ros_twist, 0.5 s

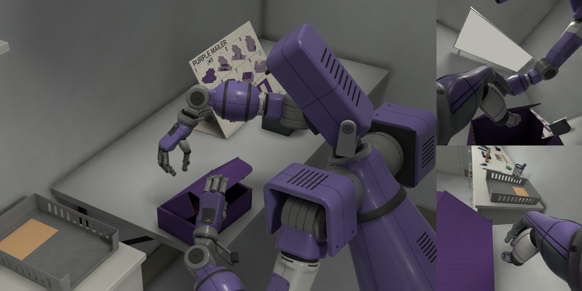R 633 12 135, -21 0 -98, 47 87 -10, 20, tips 15 29 124, 21 65 125, 4 64 125, -12 65 121. L 420 59 178, 42 -88 -22, -15 17 -97, 55, tips 15 -12 124, 21 -82 125, 4 -82 125, -12 -82 122. Base. Camera -507 1188 1273, 54 -64 -54, -77 -64 0

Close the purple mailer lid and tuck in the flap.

right_twist: {linear: {x: 0.000, y: 0.000, z: 0.000}, angular: {x: 0.00, y: 0.00, z: 0.00}}
right_gripper: {position: 0.020}
right_thumb: {thumb_x: 0.000, thumb_y: 0.000, thumb_z: 0.000}
right_index: {index_x: 0.000, index_y: 0.000, index_z: 0.000}
right_middle: {middle_x: 0.000, middle_y: 0.000, middle_z: 0.000}
right_ring: {ring_x: 0.000, ring_y: 0.000, ring_z: 0.000}
left_twist: {linear: {x: 0.003, y: -0.002, z: 0.019}, angular: {x: 0.17, y: 0.48, z: -0.44}}
left_gripper: {position: 0.062}
left_thumb: {thumb_x: 0.000, thumb_y: 0.006, thumb_z: 0.000}
left_index: {index_x: 0.000, index_y: -0.007, index_z: 0.000}
left_middle: {middle_x: 0.000, middle_y: -0.007, middle_z: 0.000}
left_ring: {ring_x: 0.000, ring_y: -0.007, ring_z: 0.000}
cmd_vel: {linear: {x: 0.000, y: 0.000}, angular: {z: 0.000}}
